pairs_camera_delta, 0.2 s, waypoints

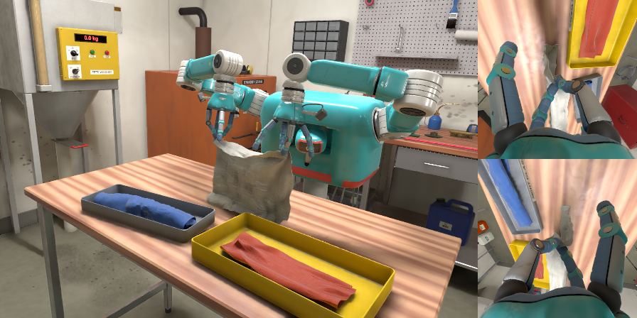R -65 -71 1050, -15 98 13, 98 13 16, 0, tips 0 -3 122, 75 0 122, 0 6 123, -76 0 122. L 118 -23 918, -15 98 14, 13 16 -98, 0, tips 0 4 123, 76 0 121, 0 -6 124, -76 0 122. Base. Camera 450, 4 -96 -28

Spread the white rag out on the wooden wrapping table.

R: position x=+18 y=+23 z=+33 rotation rx=+0.9 ry=+0.2 rz=-0.7 thumb thumb_x=+0 thumb_y=+22 thumb_z=-17 index index_x=+0 index_y=+0 index_z=+0 middle middle_x=+0 middle_y=-32 middle_z=-28 ring ring_x=+0 ring_y=+0 ring_z=+0 | L: position x=+18 y=+23 z=+33 rotation rx=+0.9 ry=+0.2 rz=-0.7 thumb thumb_x=+0 thumb_y=-23 thumb_z=-18 index index_x=+0 index_y=+0 index_z=+0 middle middle_x=+0 middle_y=+35 middle_z=-30 ring ring_x=+0 ring_y=+0 ring_z=+0 | base forward=+0 left=+0 turn_left=+0.0
